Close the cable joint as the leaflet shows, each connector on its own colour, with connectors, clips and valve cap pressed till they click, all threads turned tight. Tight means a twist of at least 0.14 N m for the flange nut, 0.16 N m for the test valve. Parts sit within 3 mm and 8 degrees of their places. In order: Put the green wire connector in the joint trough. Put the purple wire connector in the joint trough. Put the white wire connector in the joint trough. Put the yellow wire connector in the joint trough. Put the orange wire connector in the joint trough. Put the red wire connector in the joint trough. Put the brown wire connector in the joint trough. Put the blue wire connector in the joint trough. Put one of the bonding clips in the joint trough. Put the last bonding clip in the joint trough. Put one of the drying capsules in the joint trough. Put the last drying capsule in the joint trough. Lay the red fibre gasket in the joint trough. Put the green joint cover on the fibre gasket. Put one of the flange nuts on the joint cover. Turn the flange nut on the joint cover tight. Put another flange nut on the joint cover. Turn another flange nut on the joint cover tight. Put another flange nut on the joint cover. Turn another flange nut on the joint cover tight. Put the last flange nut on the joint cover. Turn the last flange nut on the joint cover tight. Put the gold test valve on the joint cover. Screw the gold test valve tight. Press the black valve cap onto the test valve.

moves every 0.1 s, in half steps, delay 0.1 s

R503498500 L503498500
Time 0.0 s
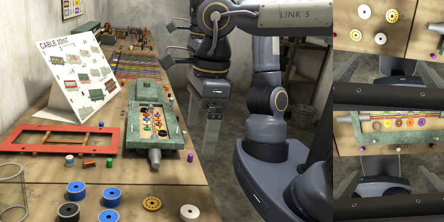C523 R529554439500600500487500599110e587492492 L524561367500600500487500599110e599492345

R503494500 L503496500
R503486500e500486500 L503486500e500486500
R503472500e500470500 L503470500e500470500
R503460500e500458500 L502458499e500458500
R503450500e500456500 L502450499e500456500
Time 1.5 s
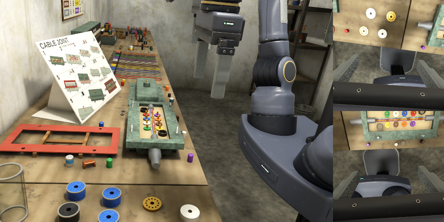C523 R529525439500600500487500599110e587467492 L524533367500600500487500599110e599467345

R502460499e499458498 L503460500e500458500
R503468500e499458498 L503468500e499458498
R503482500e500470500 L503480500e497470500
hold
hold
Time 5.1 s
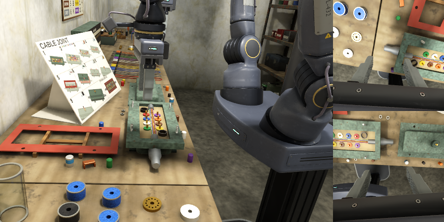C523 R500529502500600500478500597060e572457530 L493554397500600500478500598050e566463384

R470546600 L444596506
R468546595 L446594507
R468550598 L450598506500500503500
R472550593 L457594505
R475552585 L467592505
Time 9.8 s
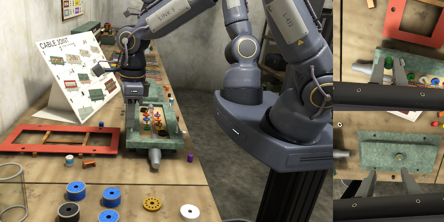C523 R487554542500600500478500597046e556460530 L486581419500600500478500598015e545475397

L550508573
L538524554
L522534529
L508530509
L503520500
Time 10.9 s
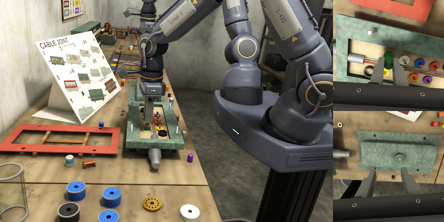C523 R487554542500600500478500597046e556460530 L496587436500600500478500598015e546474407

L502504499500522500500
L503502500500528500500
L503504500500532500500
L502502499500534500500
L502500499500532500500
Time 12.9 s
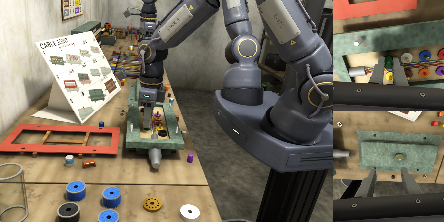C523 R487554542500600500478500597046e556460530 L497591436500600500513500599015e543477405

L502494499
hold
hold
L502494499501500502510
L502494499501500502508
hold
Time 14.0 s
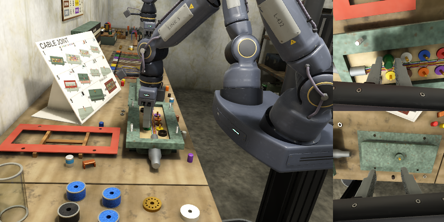C523 R487554542500600500478500597046e556460530 L496590436500600501513499599023e543476404

hold
hold
L504502499
hold
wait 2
L502482499
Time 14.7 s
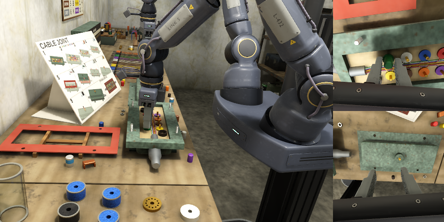C523 R487554542500600500478500597046e556460530 L497590436500600501513500599023e543476404

L505466496500500500503
L520458486
L538466473
L563474457
L581484444
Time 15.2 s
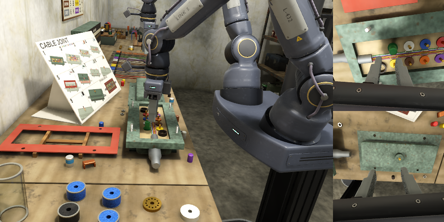C523 R487554542500600500478500597046e556460530 L502583433500600501513500599026e549471401

L590492436
L590500436
L584514441
L572530452499500498500
L551548464e488508492
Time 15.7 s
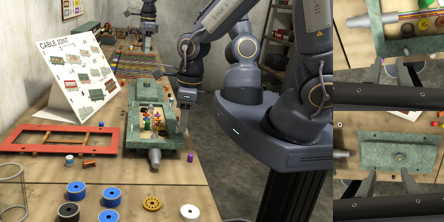C523 R487554542500600500478500597046e556460530 L524583417499600501513499599026e563463391

L533560477e464520504
L516554489
L507540496
L504520499
hold
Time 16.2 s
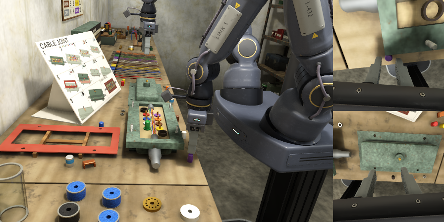C523 R487554542500600500478500597046e556460530 L530596413500600500513500599026e557466392

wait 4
L500498500
hold
hold
hold
L503510500
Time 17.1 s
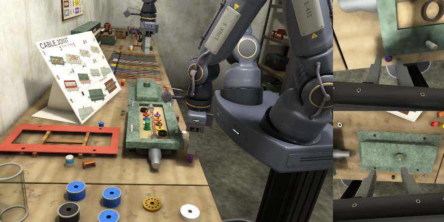C523 R487554542500600500478500597046e556460530 L530596413500600500513500599026e556467393

L504520499
L502526499
L502526499
L502522499
L504516499
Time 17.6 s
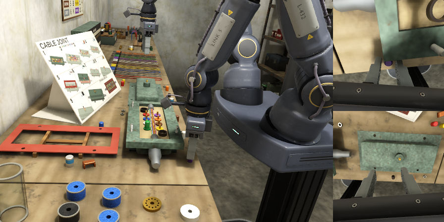C523 R487554542500600500478500597046e556460530 L530601413500600500513500599026e552469395

L502508499
hold
hold
L503500500500500500481
hold
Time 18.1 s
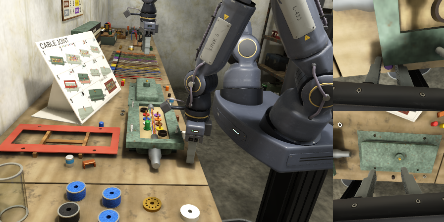C523 R487554542500600500478500597046e556460530 L530603413500600500513500599026e550471397

hold
L502498499
hold
hold
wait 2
L502482499
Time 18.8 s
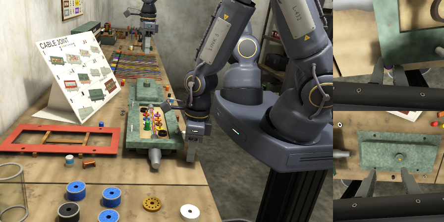C523 R487554542500600500478500597046e556460530 L530603413500600500513500599015e550471397

L502460499
L501432502
L500412506
L493410516
L489424528
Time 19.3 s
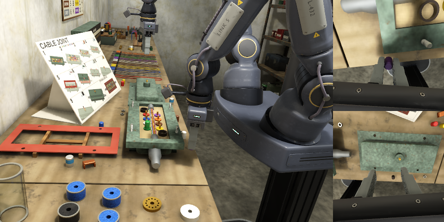C523 R487554542500600500478500597046e556460530 L529591414500600500513500599015e561464391

L480454544500500500500
L471478562
L460494582
L454500594
L453502598
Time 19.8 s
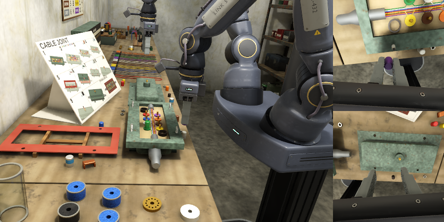C523 R487554541500600500478500597046e556460530 L522580427500600500513500599015e563462395

L452500601
L453502598
L453506596
L458514586
L466518571
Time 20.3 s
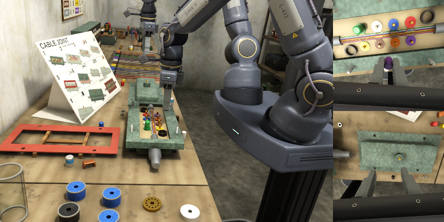C523 R487554542500600500478500597046e556460530 L509581453501600500513500599015e551470412

L481522540
L493524516
L500518503
hold
hold
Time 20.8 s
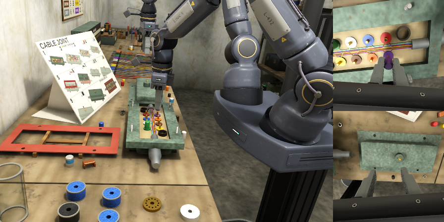C523 R487554542500600500478500597046e556460530 L504586464500600500513500599015e545476421

hold
L502498499
hold
L502502499
L503506497500502500500
L503506497501512502500
L503504497501522502500
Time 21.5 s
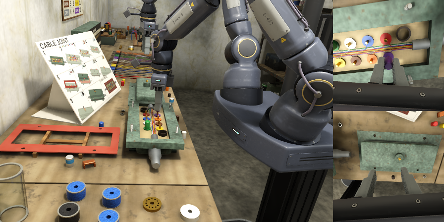C523 R487554542500600500478500597046e556460530 L504587464500600500514500599015e545477421

L502502499500530500500
L503502500500532500500
L502502499500534500500
L502500499500532500500
L502500499500518500500
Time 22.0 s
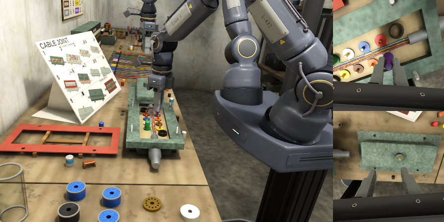C523 R487554542500600500478500597046e556460530 L504588464500600500541500591015e543478419

hold
hold
L502508499
L502518499
L502522499
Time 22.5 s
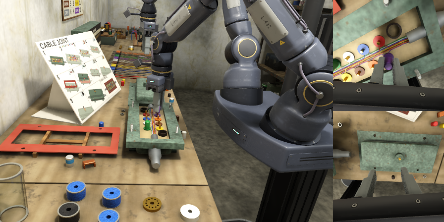C523 R487554542500600500478500597046e556460530 L504589464500600500545500589015e542479418

L502524499
L502530499
R502498499 L502528499
hold
hold
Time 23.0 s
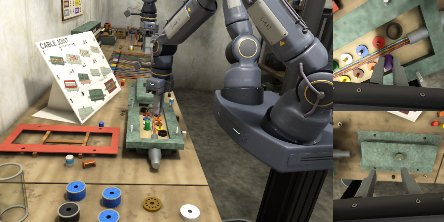C523 R487554541500600500478500597046e556460530 L504591464500600500545500589015e541480419

L502518499500500500500
L502506499
L502500499
L502494499
hold
hold
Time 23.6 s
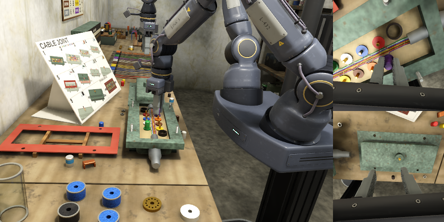C523 R487554542500600500478500597046e556460530 L504591464500600500546500589015e541480419

hold
hold
L502494499501500502510
L502494499501500502508
hold
hold
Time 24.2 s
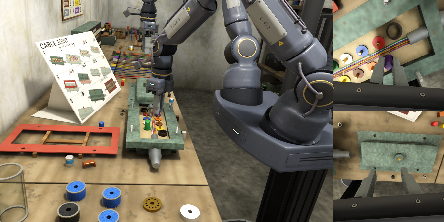C523 R487554542500600500478500597046e557460530 L504591464500600500546500589015e542479419

hold
hold
hold
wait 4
L504500499
hold
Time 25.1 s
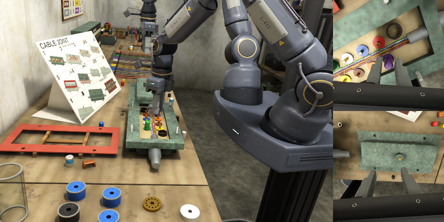C523 R487554542500600500478500597046e556460530 L504590464500600501546500589023e542479418

hold
hold
L502482499
L505466496500500500503
L515460490500492500500e516480481
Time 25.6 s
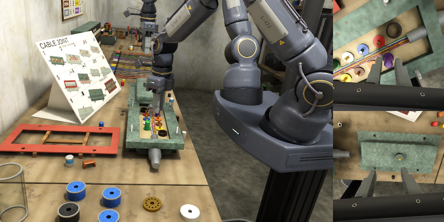C523 R487554542500600500478500597046e556460530 L504588464500600501546500589023e542479418

L527466482500484500500
L542476472500474500500
L554488464500466500500
L563498459500462500500
L561504458499462498500
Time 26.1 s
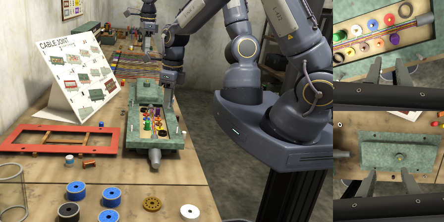C523 R487554542500600500478500597046e556460530 L514582458499600501526500597026e550471413

L558514461499464498500
L552526466500466500500
L542544472500474500500
L528556481500484500500
L515552490500492500500
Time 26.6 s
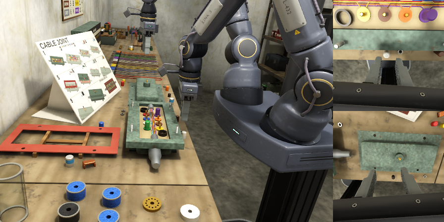C523 R487554542500600500478500597046e556460530 L527589449500600500498500600026e556466414

L507536496
L506518498
L503506497
L502500499
hold
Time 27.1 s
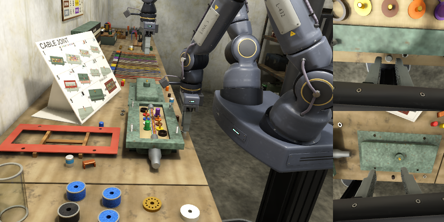C523 R487554542500600500478500597046e556460530 L528596449500600500495500600026e552469418

hold
hold
hold
L502498499
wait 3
L503508500
L503518500
L502526499
L502528499
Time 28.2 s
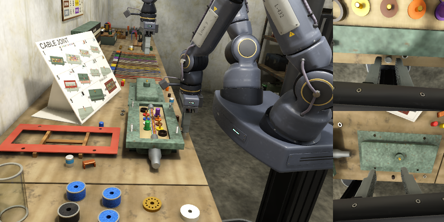C523 R487554542500600500478500597046e556460530 L528598449500600500495500600026e551471419

L502524499
L504516499
hold
L503502497
hold
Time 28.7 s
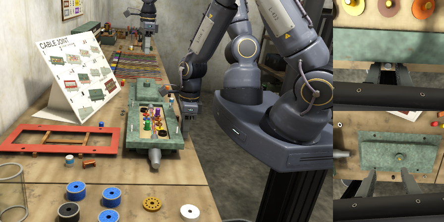C523 R487554542500600500478500597046e556460530 L528603449500600500496500600026e548474422

L502500499500500500481
L502498499
hold
hold
hold
hold
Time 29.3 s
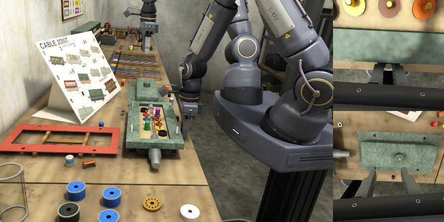C523 R487554542500600500478500597046e556460530 L528603449500600500495500600015e548474422

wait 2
L502482499
L502462499
L497432500
L490414498
L476410497
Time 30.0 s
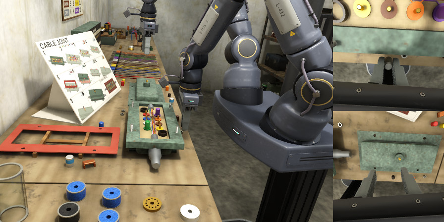C523 R487554542500600500478500597046e556460530 L527593449500600500496500600015e552469418

L462420493
L440444491
L420466490
L409488489
L404500490
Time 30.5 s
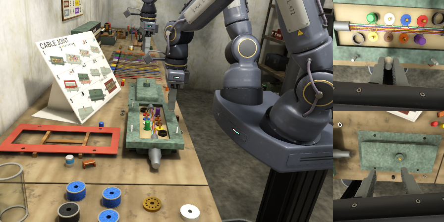C523 R487554542500600500478500597046e556460530 L512578447500600500496500600015e556466409

L418518491
L443532491
L471536493
L490532498
hold
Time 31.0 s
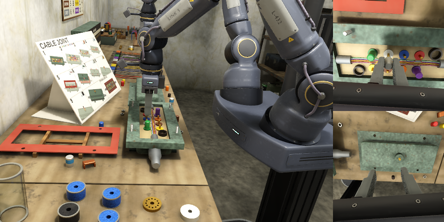C523 R487554542500600500478500597046e556460530 L496584445500600500496500600015e545475410

L502506499
hold
hold
L503502497
L504506499
L504508499500510500500
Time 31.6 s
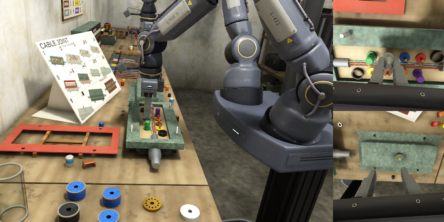C523 R487554542500600500478500597046e556460530 L495586445500600500496500600015e544476411

L502504499500522500500
L502502499500530500500
L502500499500532500500
L503502497500534500500
L503502497500532500500
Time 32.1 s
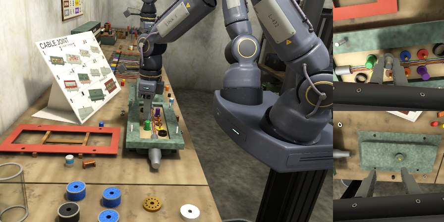C523 R487554542500600500478500597046e556460530 L496588445500600500515500599015e542477409

L502502499500520500500
hold
hold
L503510500501500502500
L503518500
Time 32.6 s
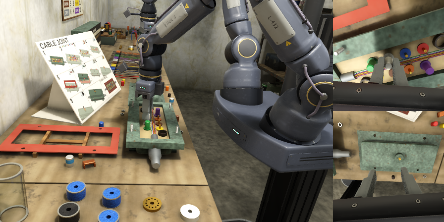C523 R487554542500600500478500597046e556460530 L496588445500600500530500596015e541478408

L503524497
L502526499
L502532499
L502530499
hold
